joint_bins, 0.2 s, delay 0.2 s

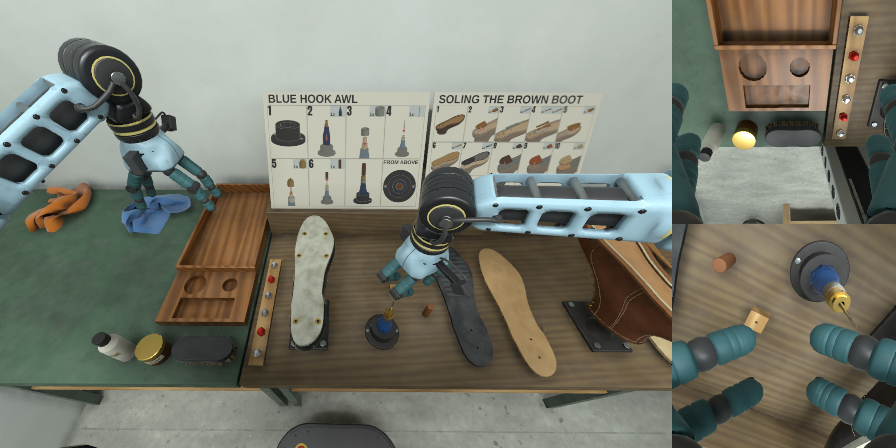R joints 104 47 -109 123 -87 78 134, 386 -138 172, 0 0 -100, -51 86 0, 26, tips 19 -22 109, 19 21 109, -19 21 109, -19 -21 109. L joints 78 55 -57 92 -96 113 -56, 497 313 286, 0 0 -100, 0 -100 0, 112, tips 19 66 131, 19 -66 131, -19 -66 131, -19 66 131. Torso joints 726. Base. Camera 133 2 624, 67 1 -74, 2 -100 0

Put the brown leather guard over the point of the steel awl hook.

121 135 122 121 120 122 141 61 128 128 128 128 128 128 128 128 128 128 128 128 128 128 128 128 128 128 128 255 128 128 128 128 128 128 128 128 128 128 128 128 128 128 128 128
